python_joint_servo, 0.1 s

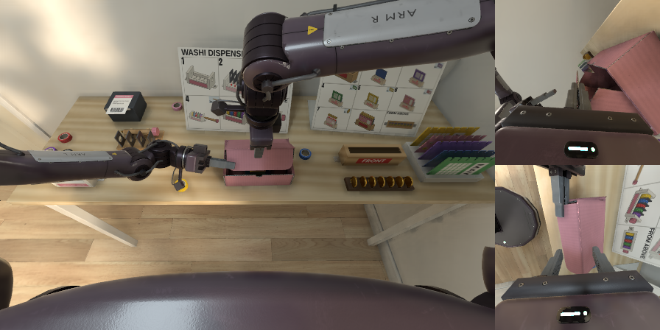R joints 117 17 -111 105 -70 9 86, 480 -27 217, 23 1 -97, 97 2 23, 58. L joints 80 47 -128 88 26 52 -66, 467 49 131, -10 -99 -13, 74 2 -68, 2. Torso joints 740. Base. Head 0 56. Camera 127 1 638, 56 0 -83, 0 -100 0
right.servo_j([2.050, 0.300, -1.936, 1.838, -1.224, 0.152, 1.501])
right.gripper.move(0.058)
left.servo_j([1.393, 0.819, -2.231, 1.537, 0.452, 0.909, -1.156])
left.gripper.move(0.002)
torso.move(0.740)
base.move(0.000, 0.000, 0.000)
head.move(-0.001, 0.977)

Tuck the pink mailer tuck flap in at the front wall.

right.servo_j([2.042, 0.298, -1.941, 1.832, -1.219, 0.145, 1.497])
left.servo_j([1.391, 0.818, -2.231, 1.536, 0.455, 0.910, -1.160])
left.gripper.move(0.000)
head.move(0.001, 0.977)
